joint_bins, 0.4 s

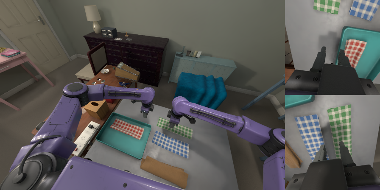R joints 81 40 84 109 -71 -98 19, 447 -108 124, 0 0 -100, 99 -16 0, 37. L joints 87 30 78 98 -67 -92 -3, 477 75 124, -1 0 -100, -99 16 1, 35. Torso joints 776. Base. Camera 126 19 730, 64 15 -75, 23 -97 0

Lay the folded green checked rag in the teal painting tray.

126 160 127 133 125 136 99 101 122 90 131 95 129 128 134 100 130 128 128 128
